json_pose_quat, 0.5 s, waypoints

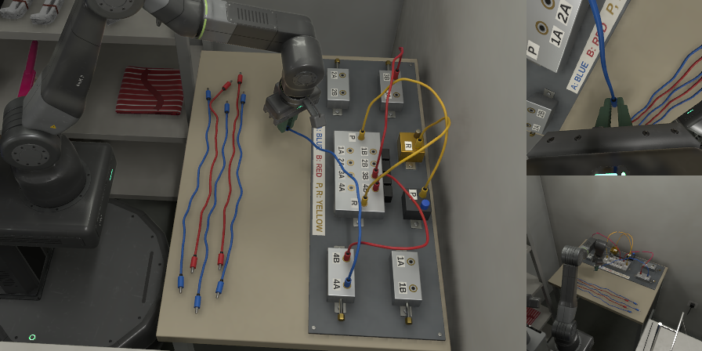R 590 85 868, -12 15 -98, -79 -61 0, 10. Base. Camera 584 -811 1948, -3 57 -82, 100 5 0
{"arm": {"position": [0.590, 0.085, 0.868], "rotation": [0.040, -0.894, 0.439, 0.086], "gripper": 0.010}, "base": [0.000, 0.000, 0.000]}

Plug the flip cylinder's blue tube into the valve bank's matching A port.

{"arm": {"position": [0.609, 0.061, 0.901], "rotation": [-0.066, -0.906, 0.391, -0.152], "gripper": 0.000}}
